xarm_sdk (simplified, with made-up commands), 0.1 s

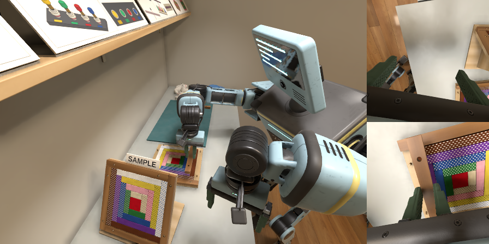R 539 -144 100, 0 0 -100, 84 -54 0, 21. L 580 210 226, 0 -1 -100, 60 -80 0, 110. Base. Camera 779 404 666, -30 -78 -55, -92 38 -3
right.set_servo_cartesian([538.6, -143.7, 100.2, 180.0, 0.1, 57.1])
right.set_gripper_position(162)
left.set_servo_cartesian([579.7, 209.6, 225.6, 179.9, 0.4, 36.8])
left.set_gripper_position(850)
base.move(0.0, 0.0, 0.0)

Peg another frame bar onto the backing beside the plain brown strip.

right.set_servo_cartesian([531.4, -143.3, 92.2, 179.9, 0.1, 57.1])
right.set_gripper_position(117)
left.set_servo_cartesian([579.7, 209.8, 225.8, 179.9, 0.4, 36.8])
